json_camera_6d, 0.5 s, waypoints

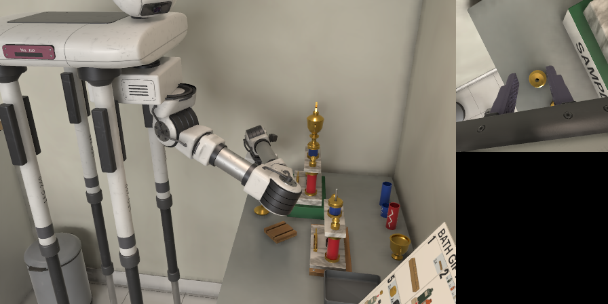R 142 90 1616, 21 63 75, 90 17 -40, 42. Base. Camera 856, -3 -90 -44
{"arm": {"position": [0.142, 0.090, 1.616], "rotation": [0.375, -0.757, 0.535, 0.903, 0.167, -0.397], "gripper": 0.042}, "base": [0.000, 0.000, 0.000]}

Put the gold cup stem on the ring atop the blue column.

{"arm": {"position": [0.145, 0.127, 1.629], "rotation": [0.368, -0.759, 0.538, 0.906, 0.163, -0.390], "gripper": 0.042}, "base": [0.000, 0.000, 0.000]}
